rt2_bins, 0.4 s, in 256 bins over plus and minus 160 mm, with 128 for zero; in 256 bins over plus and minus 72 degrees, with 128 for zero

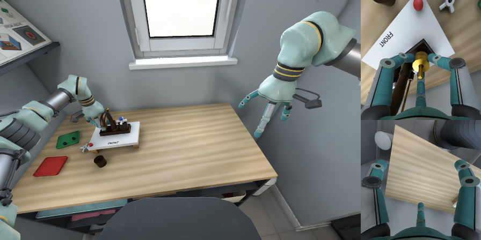R 439 -282 321, 0 0 -100, 0 100 0, 142, tips 0 -82 147, 71 41 147, -71 41 147. L 606 409 119, 0 -4 -100, 1 100 -4, 34, tips 0 26 146, 21 -12 146, -21 -12 146. Base. Camera 109 -1 628, 72 -1 -69, -1 -100 0

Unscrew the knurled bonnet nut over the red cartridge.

0 128 128 128 128 128 128 0 128 128 128 128 128 128 128 128 128 128 128 128 129 130 177 227 128 123 126 122 131 125 134 132 125 128 128 128
